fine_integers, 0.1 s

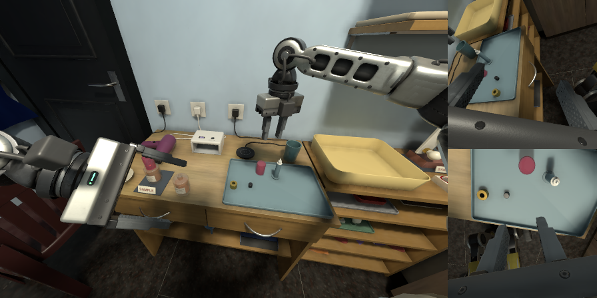R 457 -283 980, 0 1 -100, -4 -100 -1, 36. L 310 13 1000, -10 -86 -49, -69 42 -60, 93. Base. Head -17 36. Camera 123 -26 1214, 77 -24 -59, -29 -96 0
45746,-28257,97965,-31352,659,55,3600,31013,1328,100006,8185,-22359,12407,9300,0,0,0,-2991,6317

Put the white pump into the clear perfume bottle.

46790,-32950,95967,-31449,924,-40,3600,30337,-1257,96105,10126,-19590,12982,9300,2,-1,0,-2983,6317
